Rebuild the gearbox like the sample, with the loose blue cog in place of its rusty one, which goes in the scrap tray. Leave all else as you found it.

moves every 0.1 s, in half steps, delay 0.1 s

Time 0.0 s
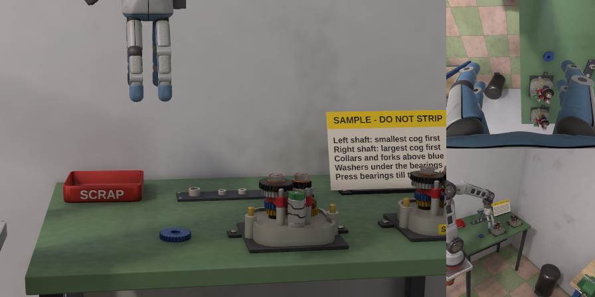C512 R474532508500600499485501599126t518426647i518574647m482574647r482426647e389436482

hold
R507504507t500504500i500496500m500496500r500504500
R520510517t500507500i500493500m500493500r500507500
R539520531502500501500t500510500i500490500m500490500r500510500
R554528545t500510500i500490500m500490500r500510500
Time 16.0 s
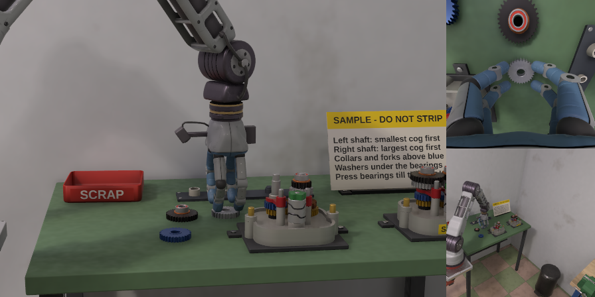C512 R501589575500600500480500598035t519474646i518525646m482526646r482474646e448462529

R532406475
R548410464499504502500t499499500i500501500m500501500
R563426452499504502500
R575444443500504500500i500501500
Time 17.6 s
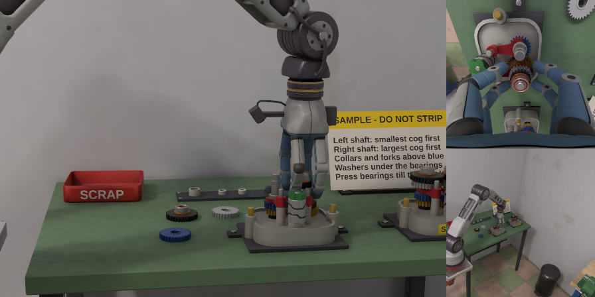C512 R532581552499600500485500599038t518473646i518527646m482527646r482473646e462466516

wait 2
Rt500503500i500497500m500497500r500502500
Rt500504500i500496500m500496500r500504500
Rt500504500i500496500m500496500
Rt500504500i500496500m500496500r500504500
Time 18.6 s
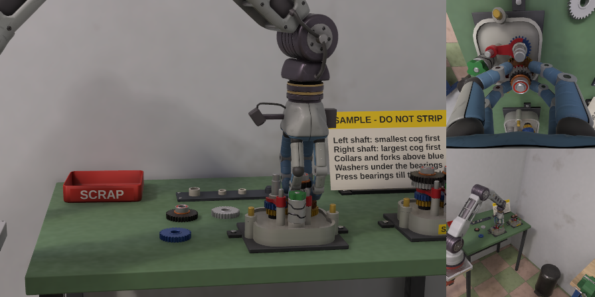C512 R532581552499600500485500599022t518481646i518519646m482519646r482480646e462466516

Rt500504500i500496500m500496500r500503500
Rt500504500i500496500m500496500r500503500
Rt500499500i500499500m500496500r500503501
Ri500501500m500501500r500503501
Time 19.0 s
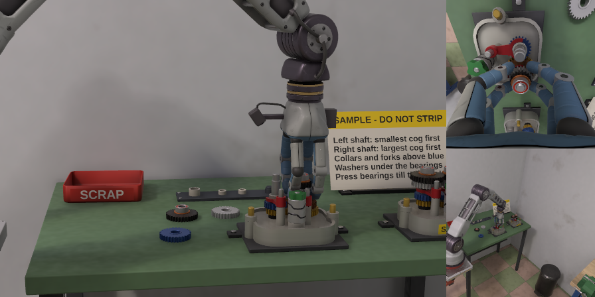C512 R532581552499600500485500599018t518483647i518517647m482516647r482483647e462466516

Rr500504501
Rt500506499i500493498m500493498r500506498
Rt500515494i500479491m500479491r500518491
Rt500523490i500469484m500468484r500529484
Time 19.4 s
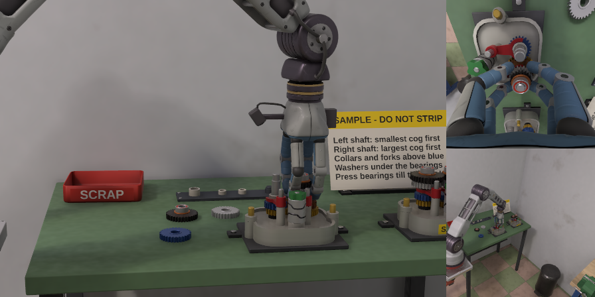C512 R532581551499600500485500599014t519485646i518515646m482513646r482487646e462466516

R500498500t500517492i500475488m500476488r500523488
R498494499t499515493i500478490m500480491r500519491
R498492499t499516493i500476489m500480491r500519491
R498490499t499518491i500473486m500477488r500523488
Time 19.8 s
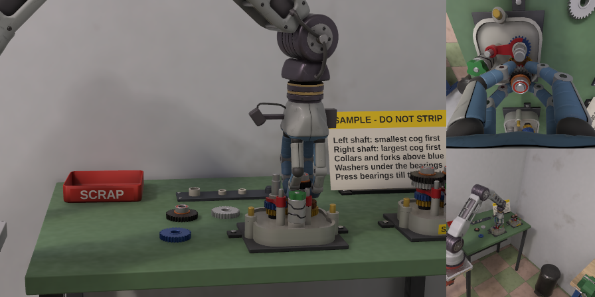C512 R532581552499600500485500599012t520486646i518515646m482512646r482488645e462466516

R498488499t499520490i500470484m500473485r500526486
R498484499t499521489i500468482m500471483r500527485
R498482499
R500480500i500470483
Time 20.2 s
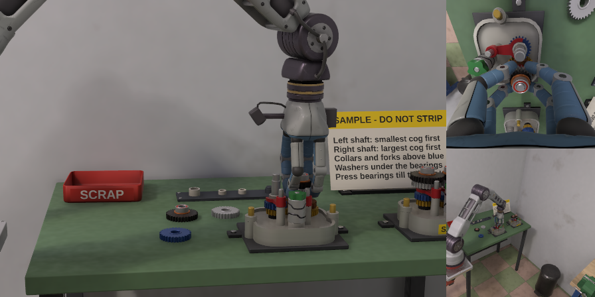C512 R532579552500600500485500599009t520488645i518513645m482511645r482488645e461465515

hold
R498496499
Rt498517492i500473486m500475487r500524487
Rt498519490i500470483m500472484r500527484
hold
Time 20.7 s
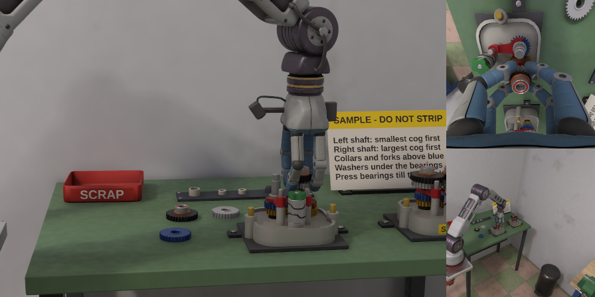C512 R532578552500600500485500599010t521488645i518514645m482511645r482488645e461465515

R498496499t498516492i500474487m500476487r500524488
R498490499t498514493i500477489m500479489r500520490
R498478499t498513494i500479490m500481490r500518491
R498466499t498512495i500480491m500483492r500517492
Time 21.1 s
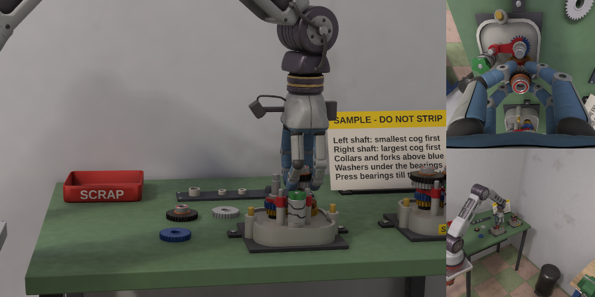C512 R532577552499600500485500599010t521488645i518514645m482511645r482488645e460464515

R498460499t498511495i500481492m500484492r500516493
R500458500t498509497i500485494m500488495r500513495
R502468501t498507497i500488495m500491496r500509496
Rt498508497i500487495m500490496r500511496
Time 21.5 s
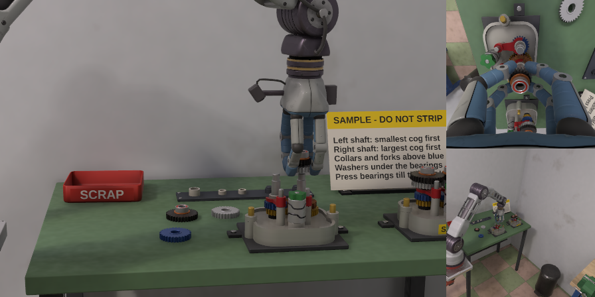C512 R532568551500600500485500599011t520487646i518514646m482511645r482487645e457461514

Rt498510496i500485494m500488495r500513495
R500500500t498511495i500484493m500486494r500515493
Rm500487494
R489498498r500514494
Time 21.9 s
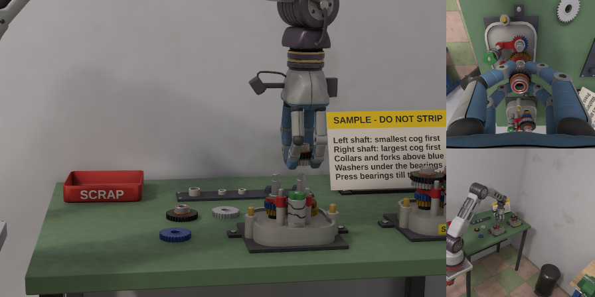C512 R532568551499600500485500599011t520487646i518514646m482511645r482487645e457461514

R472500497i500485494
R457498497
R451500496t498510496m500488495r500513495
R461502495
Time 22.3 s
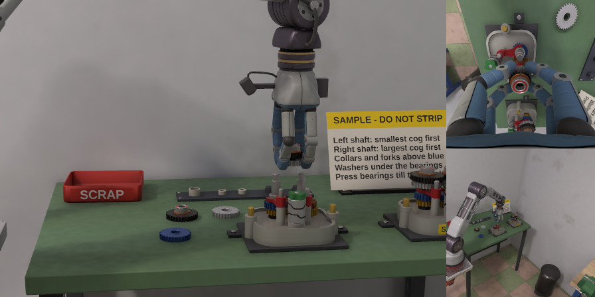C512 R526568551500600500485500599011t520487646i518514646m482511645r482487645e452457512

R479506496
R493510500
R497510501
R500514500
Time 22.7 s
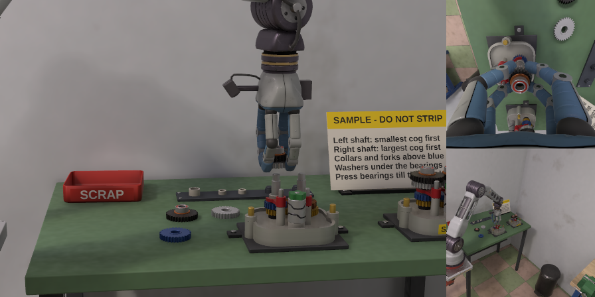C512 R522570550500600500485500599011t520487646i518514646m482511645r482487645e451456512

R501518498
R500524500
R500524500
R500524500
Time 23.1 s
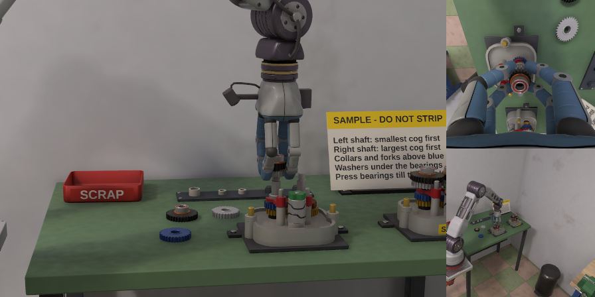C512 R522574550499600500485500599011t520487646i518514646m482511645r482487645e453458513

R500524500
R500526500
R500522500
R500516500
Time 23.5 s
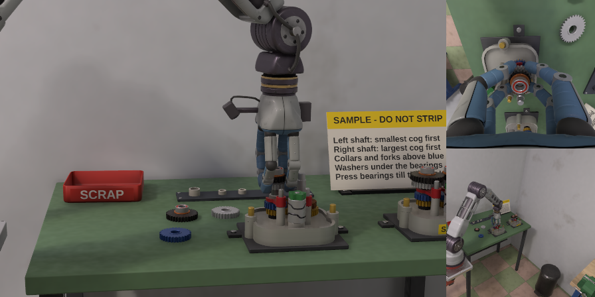C512 R522579550499600500485500599011t520487646i518514646m482511645r482487645e455460514

hold
hold
hold
Rt499505498i500493498m500494498r500506498
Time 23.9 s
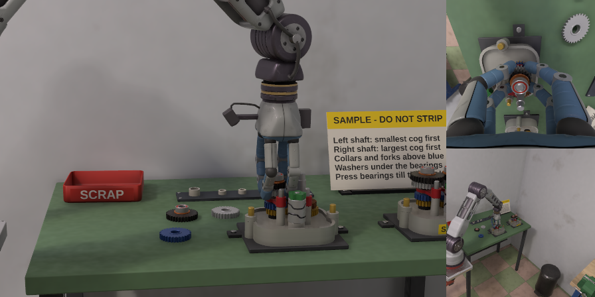C512 R522581550499600500485500599011t520486646i518514646m482511645r482487645e456460515

Rt500501500i500499500m500499500r500501500
Rt500499500i500501500m500501500r500499500
hold
Rt499499499i500501499m500501499r500499499
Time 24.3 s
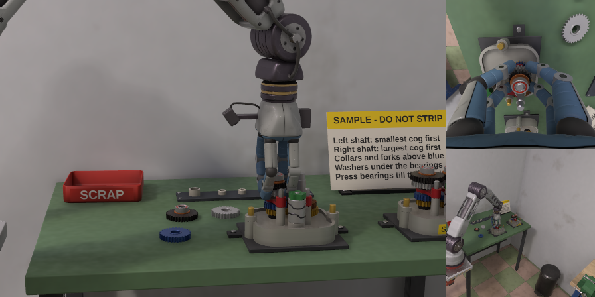C512 R522581550499600500485500599015t521485646i518516646m482513646r482485646e456460515

R500496500t499499500
R500480500t499496500i500504500m500504500r500496500
R500458500t500496500i500504500m500504500r500496500
R500440500t500496500m500504500
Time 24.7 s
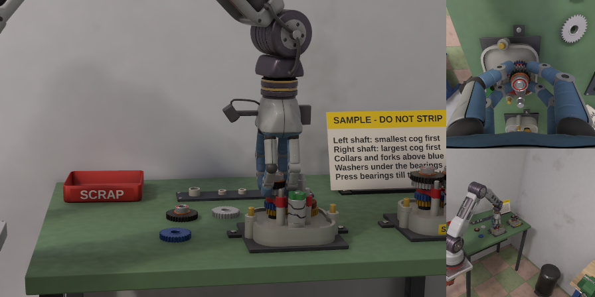C512 R522577550500600500485500599022t520481646i518519646m482516646r482482645e454459514

R503434499t500498500m500504500
R515444495500492500500t499499500m500503501r500499501
R528464489500482500500i500500501
R534482486500472500500i500500501
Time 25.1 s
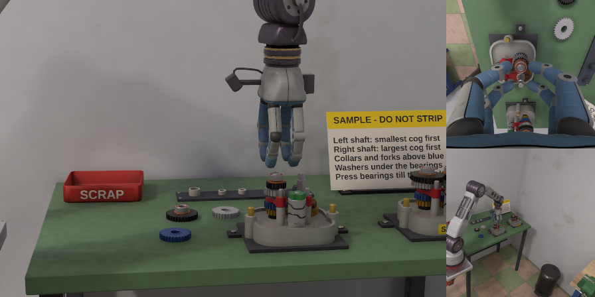C512 R525565549500600500479500598025t519479646i518521646m482520646r482480646e451456511

R537492485500464500500m500501500
R537502485500462500500
R538506484501462498500
R534512486499466497500r500499500
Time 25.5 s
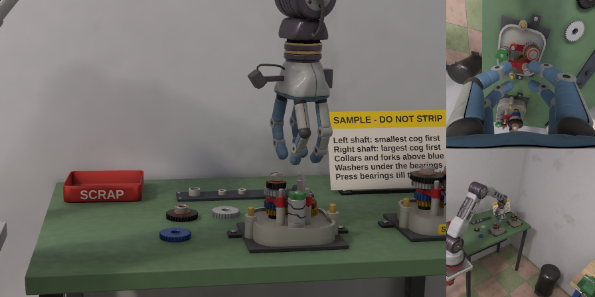C512 R533565546500600500454499589025t519479646i518521647m482521646r482480646e456459510

R532522487498474499500
R521534492500486500500
R510542495
R503544499
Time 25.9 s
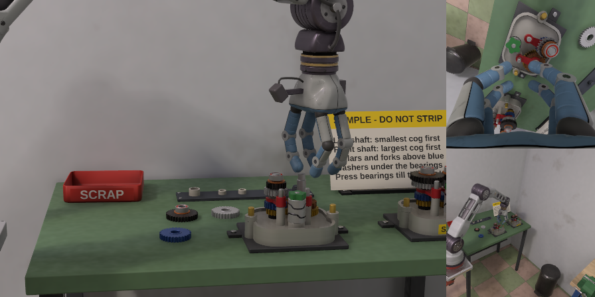C512 R537571544500600500443500582025t519479646i518521647m482521646r482479646e461463511

R500544500
R500542500
R500534500
R500520500
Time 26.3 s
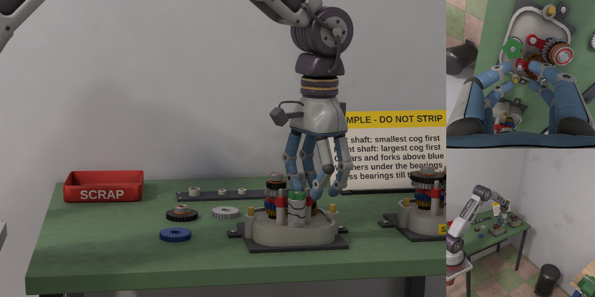C512 R537580544500600500443500582025t519479646i518521647m482521646r482479646e464466512

R500506500
Ri500501500
hold
Rt499501500i500498500m500499500r500501500
Rt499504500i500495500m500496500r500504500
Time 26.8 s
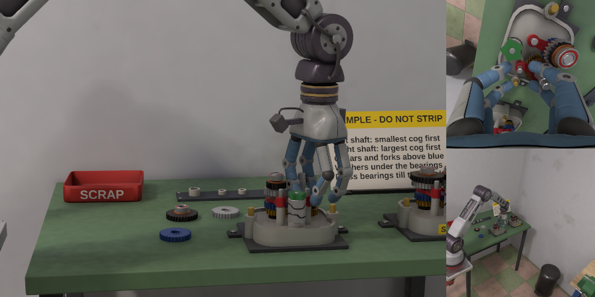C512 R537581544500600500443500582025t519479646i518521647m482521646r482479646e464466512

hold
Rt500504500i500495500m500496500r500504500
Rt500504500i500495500m500495500r500504500
R500502500t500504500i500495500r500504500
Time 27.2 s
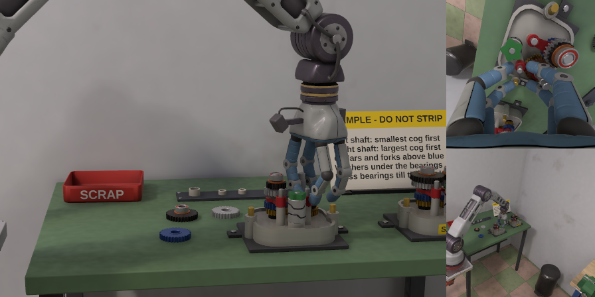C512 R537581544500600500443500582015t518484646i518515647m482516646r482484646e464466512

Rt500504500i500495500m500495500r500504500
Rt500499500i500499500m500495500r500504500
Rr500504500
Rt500506498i500492497m500495498r500505498
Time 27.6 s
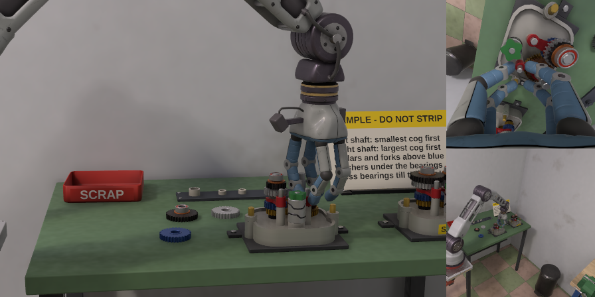C512 R537580544500600500443500582014t518484647i518514647m482511647r482488646e464466512

Rt500512496i500484494m500489495r500512495
Rt500516493i500478490m500484491r500517491
R500500500t500514494r500513493
R500488500t500515494m500488494r500512494
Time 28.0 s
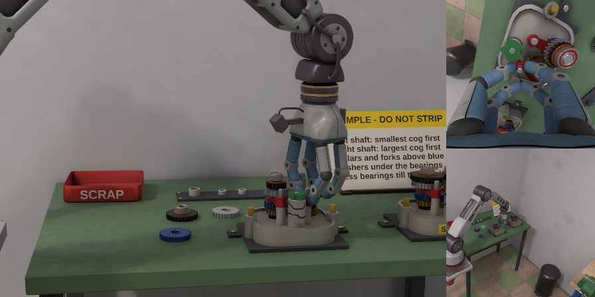C512 R537581544500600500443500582010t518486646i518513646m482505643r482494643e464466512

R500474500
R500460500
R500456500
R500456500
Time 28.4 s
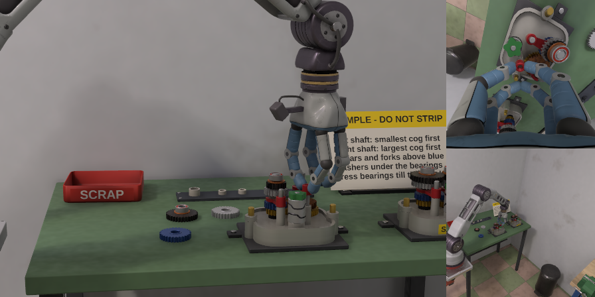C512 R537573544500600500443500582010t518487647i518513646m482505643r482494643e462464511

R500462500
R500478500
hold
R500498500
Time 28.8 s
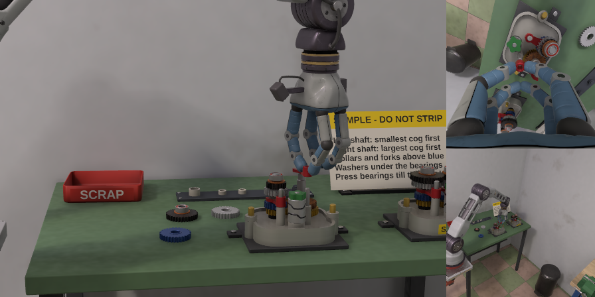C512 R537568544500600500443500582010t518487647i518513646m482505643r482494643e460462510

hold
R500500504
R494500517
R488500535
